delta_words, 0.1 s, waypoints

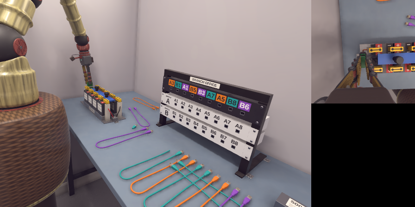R -439 296 1203, 10 99 8, 63 0 -77, 13. Base. Camera 440, 3 33 94, 100 -9 0

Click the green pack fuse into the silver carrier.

R down 2 away 1 ccw 1 close 12 B501500500
